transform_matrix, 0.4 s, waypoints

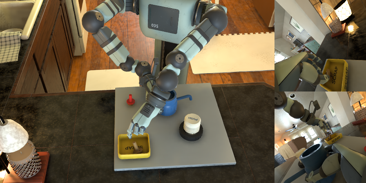R 497 174 968, 22 96 -17, 98 -22 2, 73, tips 13 -3 105, 17 83 105, 3 82 107, -11 82 103. L 704 135 1011, 11 -17 -98, -96 22 -15, 19, tips 11 -18 105, 17 -70 105, 5 -29 91, -9 -36 47. Base. Camera 1273 393 1799, -66 -29 -69, -38 93 -3
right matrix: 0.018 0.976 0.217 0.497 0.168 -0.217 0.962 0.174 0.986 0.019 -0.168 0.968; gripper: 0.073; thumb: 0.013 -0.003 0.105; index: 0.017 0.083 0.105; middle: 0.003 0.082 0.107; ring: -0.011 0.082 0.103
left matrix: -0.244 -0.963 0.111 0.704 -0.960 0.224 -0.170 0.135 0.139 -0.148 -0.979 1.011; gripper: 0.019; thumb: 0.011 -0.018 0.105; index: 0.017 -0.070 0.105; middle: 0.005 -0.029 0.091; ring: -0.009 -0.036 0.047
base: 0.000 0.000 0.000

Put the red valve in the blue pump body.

right matrix: 0.029 0.977 0.213 0.497 0.177 -0.214 0.961 0.174 0.984 0.010 -0.179 0.967; gripper: 0.059; thumb: 0.012 0.025 0.106; index: 0.015 0.068 0.107; middle: 0.004 0.067 0.106; ring: -0.010 0.076 0.104
left matrix: -0.235 -0.965 0.114 0.706 -0.962 0.214 -0.170 0.135 0.139 -0.149 -0.979 1.011; gripper: 0.020
